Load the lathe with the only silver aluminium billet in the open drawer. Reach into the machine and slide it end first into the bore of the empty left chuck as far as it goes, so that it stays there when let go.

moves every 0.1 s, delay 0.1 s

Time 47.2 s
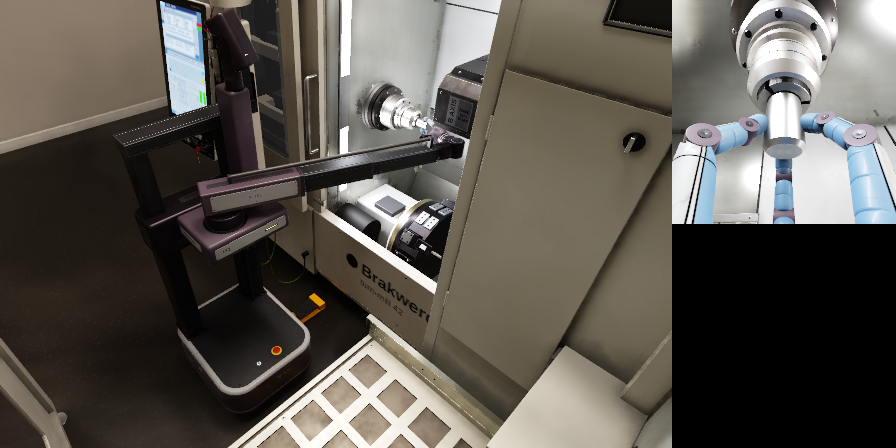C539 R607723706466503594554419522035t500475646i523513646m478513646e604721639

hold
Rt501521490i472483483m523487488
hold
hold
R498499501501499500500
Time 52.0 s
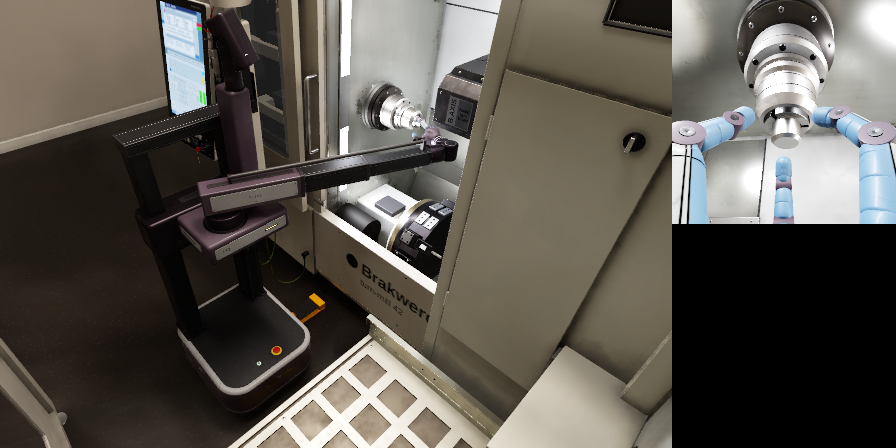C539 R598723698465503594553418522068t500457647i536521647m464520647e596721632

R467500451
R462500453
R459500455
R457500457t500499500m499500500
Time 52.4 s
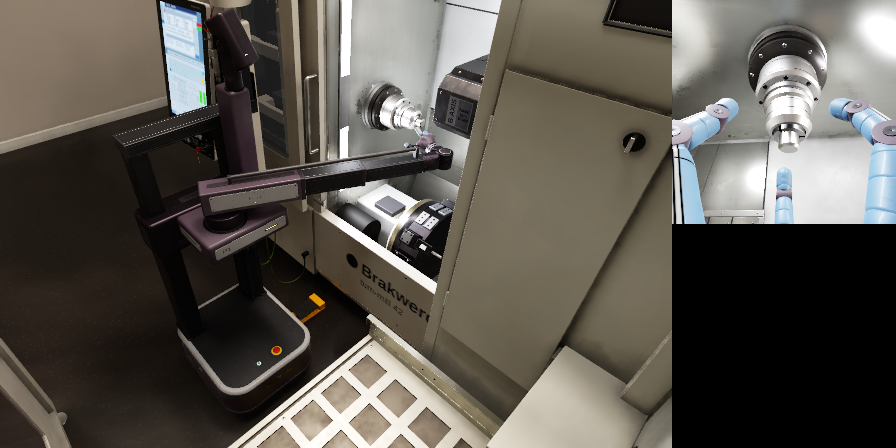C539 R586723679466503594553418522099t500443647i549529647m450529647e581721612

R456500458
R455500459
R455500460
R455500460
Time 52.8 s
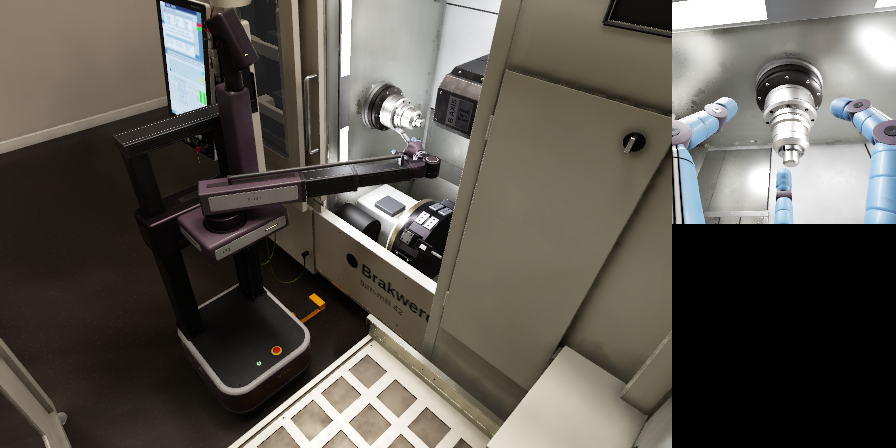C539 R572723666466503594553418522099t500442647i550529647m450529647e569721602

R454500461
R455501462
R461501468
R471500476
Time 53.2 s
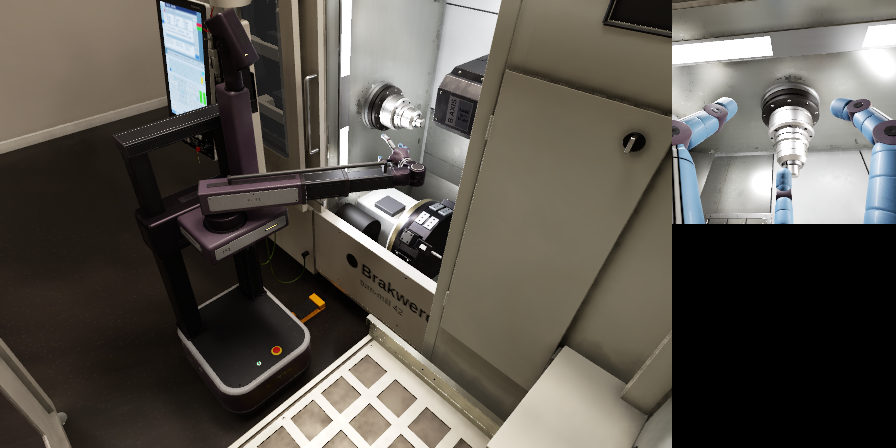C539 R555723651466503594553418522099t500442647i550529647m450529647e552721589

R484500487
R493500494
hold
hold
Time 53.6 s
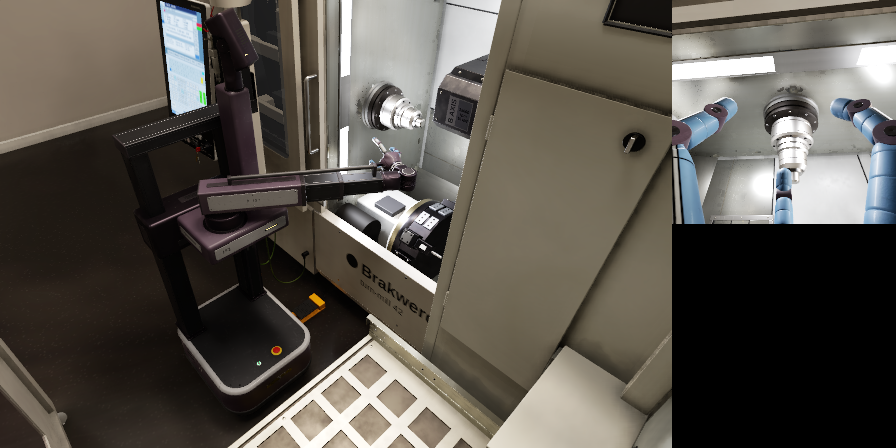C539 R548723645466503594553418522099t500442647i550529647m450529647e544721583

hold
hold
hold
hold
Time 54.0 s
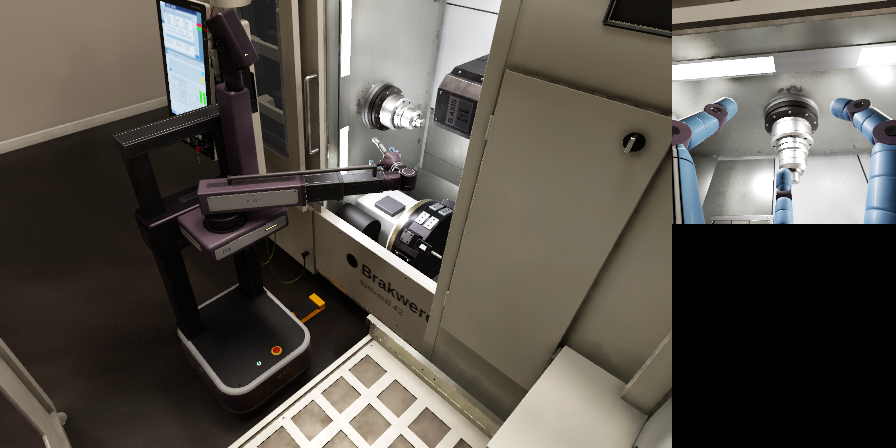C539 R548723645465503594552418522099t500442647i550529647m450529647e544721583

hold
hold
hold
